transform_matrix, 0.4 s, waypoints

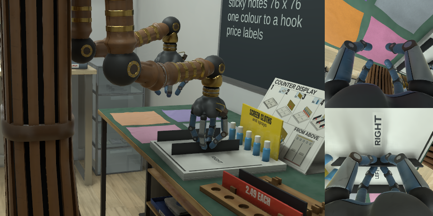R 475 -59 61, -1 2 -100, -71 70 3, 22, tips 0 -21 177, 20 0 178, -1 20 178, -20 0 178. L 470 331 178, 0 0 -100, 97 -26 0, 60, tips 0 40 179, 40 0 179, 0 -40 179, -40 0 179. Base. Camera -239 -1459 548, 35 91 -23, 94 -35 4
right matrix: -0.701 -0.713 -0.014 0.475 -0.713 0.700 0.022 -0.059 -0.005 0.025 -1.000 0.061; gripper: 0.022; thumb: 0.000 -0.021 0.177; index: 0.020 0.000 0.178; middle: -0.001 0.020 0.178; ring: -0.020 0.000 0.178
left matrix: 0.260 0.966 0.002 0.470 0.966 -0.260 0.001 0.331 0.001 0.002 -1.000 0.178; gripper: 0.060; thumb: 0.000 0.040 0.179; index: 0.040 0.000 0.179; middle: 0.000 -0.040 0.179; ring: -0.040 0.000 0.179
base: 0.000 0.000 0.000

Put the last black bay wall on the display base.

right matrix: -0.701 -0.713 -0.014 0.475 -0.713 0.701 0.022 -0.059 -0.006 0.025 -1.000 0.064; gripper: 0.025; thumb: 0.000 -0.022 0.179; index: 0.022 0.000 0.178; middle: 0.000 0.022 0.178; ring: -0.022 0.000 0.178
left matrix: 0.260 0.966 0.002 0.470 0.966 -0.260 0.002 0.331 0.002 0.001 -1.000 0.178
